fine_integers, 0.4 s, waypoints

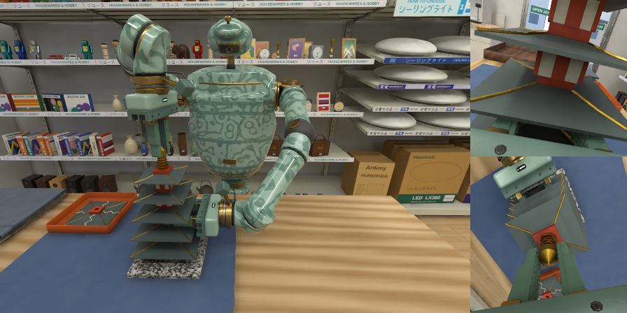R 610 -87 298, 0 0 -100, 99 -14 0, 21. L 610 -82 133, 9 -100 0, -100 -9 0, 45. Base. Camera 1048 128 459, -93 -11 -36, -11 99 0
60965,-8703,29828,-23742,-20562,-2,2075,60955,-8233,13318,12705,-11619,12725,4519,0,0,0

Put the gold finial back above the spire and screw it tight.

60883,-8643,29850,-30648,-6860,43,1287,60930,-8233,13352,12769,-11661,12667,3524,12,41,0
